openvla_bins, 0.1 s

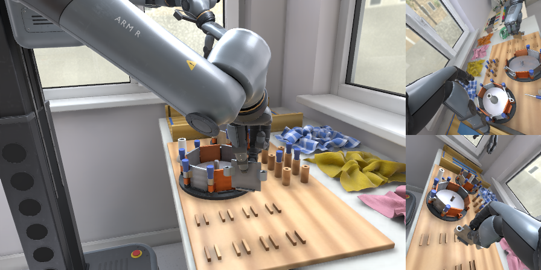R 78 53 524, 6 93 36, 37 -36 86, 0, tips 17 40 122, 24 53 124, 6 52 123, -13 42 56. L 55 -225 899, 5 94 33, -80 -16 57, 96, tips 17 13 122, 29 -106 123, 6 -107 125, -18 -107 121. Base. Camera 368, -4 -94 -34

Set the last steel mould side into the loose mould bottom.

129 123 132 129 114 123 0 128 128 128 128 128 128 128 128 128 128 128 128 128 128 128 128 128 128 255 128 128 128 128 128 128 128 128 128 128 128 128 128 128 128
